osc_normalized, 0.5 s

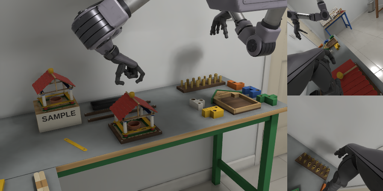R 513 -260 318, 0 0 -100, 100 0 0, 96, tips 15 -12 123, 26 105 124, 5 106 125, -16 106 122, -40 102 103. L 284 336 218, 0 0 -100, 0 100 0, 29, tips 16 -16 108, 24 -77 110, 5 -44 74, -11 -40 66, -27 -38 59. Base. Camera -812 712 628, 86 -34 -37, -39 -92 -5

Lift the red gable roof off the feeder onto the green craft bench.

[0.000, 0.000, 0.000, 0.000, 0.000, 0.000, -1.00, 0.000, 0.000, 0.000, 0.000, 0.000, 0.000, 0.000, 0.000, 0.000, 0.000, 0.000, 0.000, 0.000, 0.000, 0.000, 0.000, 0.000, 0.000, 0.000, 0.000, 0.000, 0.41, 0.000, 0.000, 0.000, 0.000, 0.000, 0.000, 0.000, 0.000, 0.000, 0.000, 0.000, 0.000, 0.000, 0.000, 0.000, 0.086, -0.093, 0.000]
